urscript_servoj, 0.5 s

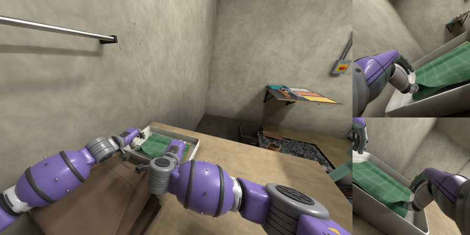R joints 96 8 -83 96 -7 -97 87, 607 60 64, 54 -9 -84, 82 -15 55, 39, tips 15 20 124, 21 74 125, 4 74 125, -12 74 122. L joints 70 53 -40 100 25 -34 40, 669 255 65, 54 -10 -84, -82 15 -55, 39, tips 15 -20 125, 21 -74 126, 4 -73 125, -13 -74 121. Torso joints 331. Base. Head 7 26. Camera 204 11 443, 89 11 -43, 12 -99 0
servoj([1.6689, 0.1348, -1.4427, 1.6732, -0.1268, -1.6871, 1.5122]) # right
rq_move(152) # right
set_thumb([0.015, 0.020, 0.124]) # right
set_index([0.021, 0.074, 0.125]) # right
set_middle([0.004, 0.074, 0.125]) # right
set_ring([-0.012, 0.074, 0.122]) # right
servoj([1.2226, 0.9316, -0.7029, 1.7398, 0.4416, -0.5941, 0.6924]) # left
rq_move(152) # left
set_thumb([0.015, -0.020, 0.125]) # left
set_index([0.021, -0.074, 0.126]) # left
set_middle([0.004, -0.073, 0.125]) # left
set_ring([-0.013, -0.074, 0.121]) # left
set_torso([0.331])
set_base([0.000, 0.000, 0.0000])
set_head([0.1212, 0.4489])

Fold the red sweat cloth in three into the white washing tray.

servoj([1.7096, 0.1288, -1.3823, 1.7547, -0.0876, -1.7756, 1.4412]) # right
set_ring([-0.012, 0.073, 0.122]) # right
servoj([1.2742, 0.9979, -0.6863, 1.8246, 0.5342, -0.6714, 0.6783]) # left
set_thumb([0.015, -0.019, 0.124]) # left
set_base([0.000, 0.000, 0.0001])
